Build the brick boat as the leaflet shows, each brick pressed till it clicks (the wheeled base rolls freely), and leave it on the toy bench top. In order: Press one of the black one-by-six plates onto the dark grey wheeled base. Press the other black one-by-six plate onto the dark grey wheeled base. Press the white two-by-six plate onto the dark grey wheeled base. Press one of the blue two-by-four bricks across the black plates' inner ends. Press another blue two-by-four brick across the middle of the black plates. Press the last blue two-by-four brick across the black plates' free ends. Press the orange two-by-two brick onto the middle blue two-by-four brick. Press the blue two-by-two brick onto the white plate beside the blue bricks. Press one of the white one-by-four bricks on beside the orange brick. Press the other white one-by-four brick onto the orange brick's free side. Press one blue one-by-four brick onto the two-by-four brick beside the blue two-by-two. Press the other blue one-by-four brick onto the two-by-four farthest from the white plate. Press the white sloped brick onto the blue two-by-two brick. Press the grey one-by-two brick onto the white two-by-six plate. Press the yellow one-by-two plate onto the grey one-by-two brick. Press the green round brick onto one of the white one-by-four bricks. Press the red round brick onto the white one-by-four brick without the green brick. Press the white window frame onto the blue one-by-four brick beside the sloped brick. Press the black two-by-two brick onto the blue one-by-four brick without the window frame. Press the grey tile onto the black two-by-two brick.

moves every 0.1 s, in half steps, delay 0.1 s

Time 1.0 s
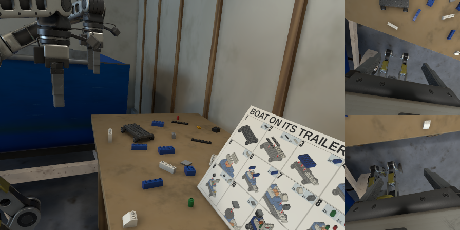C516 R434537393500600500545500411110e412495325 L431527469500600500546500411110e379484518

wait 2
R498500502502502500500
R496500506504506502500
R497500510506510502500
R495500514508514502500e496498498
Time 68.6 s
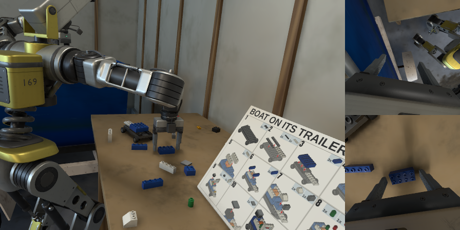C516 R502600476500600501594500534086e498526406 L365528555500600500498500400086e297498555

R500500500500500500460
R500500500500500500460
R500500500500500500460
R500500500500500500460
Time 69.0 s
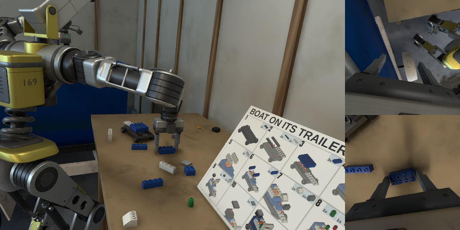C516 R502601476500600501594500534063e498526406 L365528555500600500498500400086e297498555

R500500500500500500490
R500500500500500500490
R500500500500500500490
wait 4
R494478506500498500500
R483456515500494500500
R460446536500488500500
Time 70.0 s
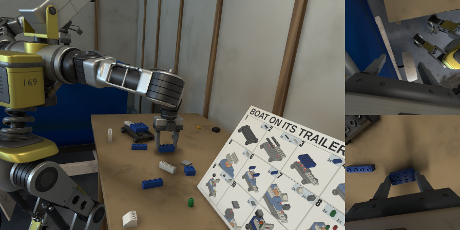C516 R500596478500600501593500536062e498526407 L365528555500600500498500400086e297498555

R441444555500482500500
R430450568498476500500
R426462570500476502500
R435474562500478502500
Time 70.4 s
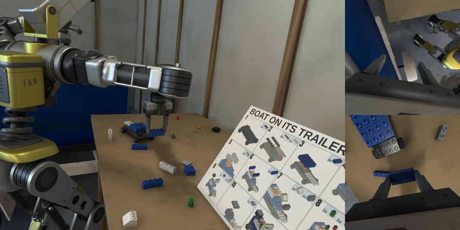C516 R488586490500600500587500549062e504523418 L365528555500600500498500400086e297498555

R447484549500482502500e518470575
R464492534500488500500e513478551
R479498521502494500500e504490534
R488504509
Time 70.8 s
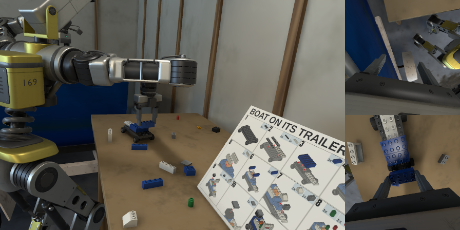C516 R478583499500600500581500558062e509517434 L365528555500600500498500400086e297498555

R496502504500498500500
hold
hold
R500502500
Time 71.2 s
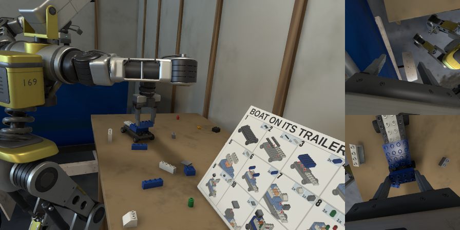C516 R477583500500600500581500559062e510517437 L365528555500600500498500400086e297498555

hold
R500500500
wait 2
R500510500
R498518502500502502500
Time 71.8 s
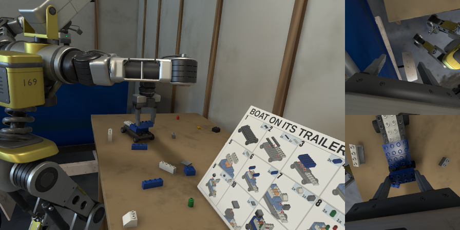C516 R477584500500600500581500559062e510517437 L365528555500600500498500400086e297498555

R498522502
R498520500
R498516502
R498512504
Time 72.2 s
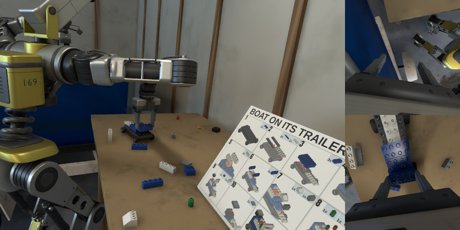C516 R476588501499600500581501559062e510518438 L365528555500600500498500400086e297498555

hold
R498502502
hold
R500500500
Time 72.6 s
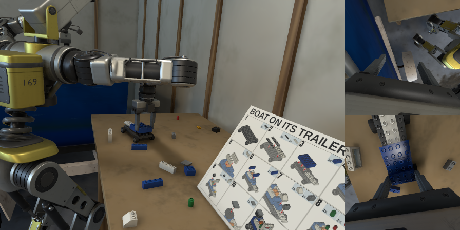C516 R476589501499600500581501558062e510518439 L365528555500600500498500400086e297498555

hold
hold
hold
R500504500
R500510500
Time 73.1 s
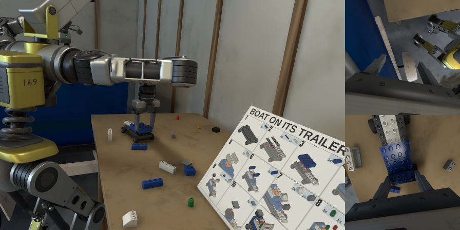C516 R476590501499600500581501558062e510518439 L365528555500600500498500400086e297498555

R500516498
R500518498
R502522496500500500500
R502522496
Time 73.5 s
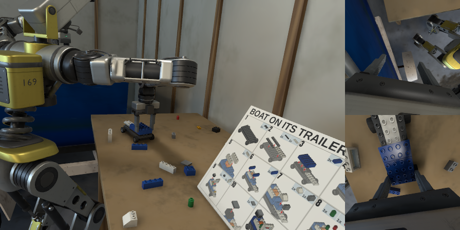C516 R476591501500600501581500559062e510519440 L365528555500600500498500400086e297498555

hold
hold
hold
R500512498
R500504498498500500513
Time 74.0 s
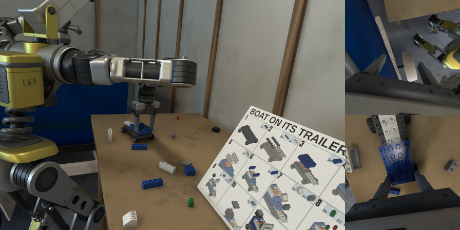C516 R476591501500600501581500559062e510519439 L365528554500600500498500400086e297498555

R500502498
hold
hold
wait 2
R500470500
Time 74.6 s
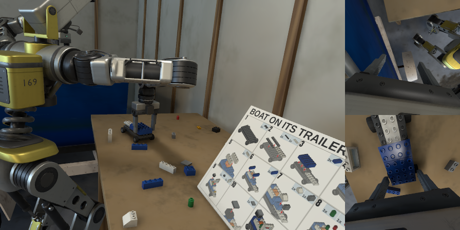C516 R476591501500600500581500559075e510519440 L365528555500600500498500400086e297498555

R502444494502498502479
R518448461504494504500
R534464424506490506500
R540474402508486506500
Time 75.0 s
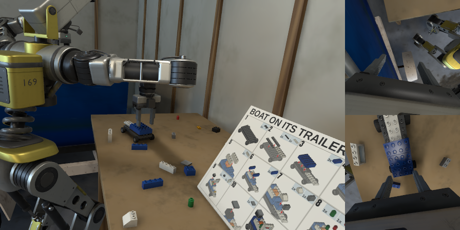C516 R479582495498600503579500561054e507521423 L365528555500600500498500400086e297498555

R542480391508484508500e417564345
R546484389508484508500
R546490389506484508500
R545492385504486508500
